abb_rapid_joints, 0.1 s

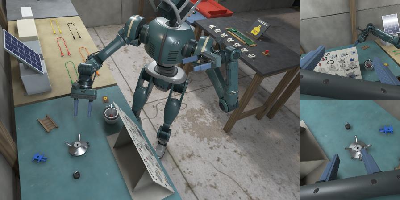R joints 52 28 -31 89 -136 82 7, 637 -191 204, 59 24 -77, 39 -92 1, 50. L joints 42 43 21 140 -86 87 -5, 351 198 466, 64 -74 -21, -76 -56 -33, 110. Torso joints 400. Base. Camera 1155 282 983, -69 -20 -70, -39 91 12
T_ROB_R: MoveAbsJ [52.2,27.8,-30.6,88.9,-136.3,82.0,7.1], vmax, fine, tool0;
T_ROB_R: g_MoveTo 50.2;
T_ROB_L: MoveAbsJ [42.4,42.9,20.5,139.8,-86.4,87.4,-5.0], vmax, fine, tool0;
T_ROB_L: g_MoveTo 110.0;
Set_torso [399.7];
Set_base [0.0,0.0,0.0];

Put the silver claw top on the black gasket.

T_ROB_R: MoveAbsJ [50.7,23.3,-32.1,81.2,-145.7,76.4,12.5], vmax, fine, tool0;
T_ROB_L: MoveAbsJ [42.0,42.7,20.8,139.9,-86.5,87.4,-5.2], vmax, fine, tool0;
Set_torso [401.1];
Set_base [-0.1,0.1,0.0];
